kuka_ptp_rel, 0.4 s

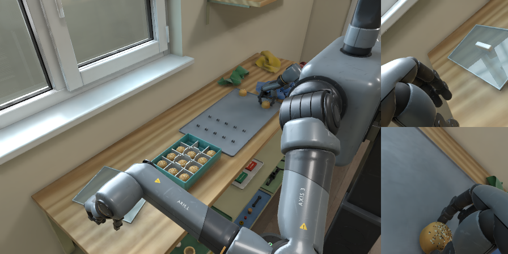R joints 8 92 -61 94 5 2 81, 454 -496 31, 0 -1 -100, 99 14 -1, 23, tips 17 19 124, 26 73 125, 6 44 73, -13 41 65. L joints -29 48 29 118 60 -65 -5, 399 539 168, 0 0 -100, -100 0 0, 29, tips 17 -24 123, 26 -70 125, 6 -70 124, -13 -40 67. Torso joints 713. Base. Camera -57 740 801, 52 -62 -59, -77 -64 -1

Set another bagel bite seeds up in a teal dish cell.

R: PTP_REL {A1 8.14, A2 10.45, A3 -6.96, A4 9.64, A5 1.33, A6 -0.41, A7 3.84}
R: GRIP(6.1)
R: SET_thumb({thumb_x 0.0, thumb_y 3.7, thumb_z -0.7})
R: SET_index({index_x -0.6, index_y -3.5, index_z -0.5})
R: SET_middle({middle_x 0.0, middle_y 0.1, middle_z -2.5})
R: SET_ring({ring_x 0.0, ring_y 0.0, ring_z -2.5})
L: GRIP(29.3)
